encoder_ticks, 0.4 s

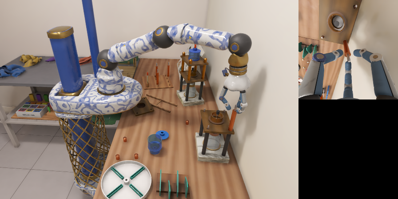R joints 12 60 -49 41 45 83 -27, 647 -291 298, 14 -4 -99, 96 -24 15, 32, tips 0 -24 147, 20 12 146, -21 12 146. Torso joints 588. Base. Camera 368 -997 762, -8 84 -53, 100 9 -1
2180,2731,1489,2509,2556,2993,1740,32,0,-24,147,20,12,146,-21,12,146,588,0,0,2048

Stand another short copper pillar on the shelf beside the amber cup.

2105,2627,1470,2590,2509,3025,1759,32,0,-23,146,20,12,146,-21,12,146,588,0,0,2048
